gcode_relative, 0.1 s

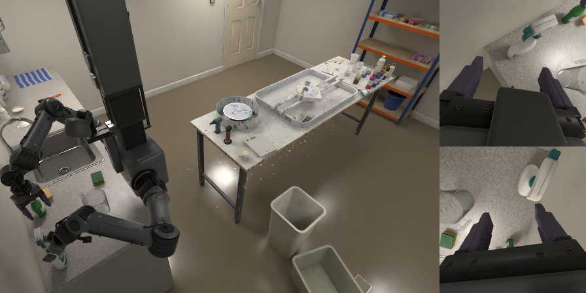R 475 25 329, -2 15 -99, 91 40 4, 70. L 472 223 311, 41 -48 -78, -66 -74 11, 94. Base. Camera 285 1003 1324, -47 -56 -68, -78 63 2

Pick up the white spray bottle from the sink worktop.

T1 G91 G1 X6.1 Y6.7 Z-1.5 A0.3 B0.3 C-4.2 S70.0
T2 G91 G1 X-5.7 Y-5.3 Z-1.9 A-1.2 B-2.1 C-2.8 S94.0
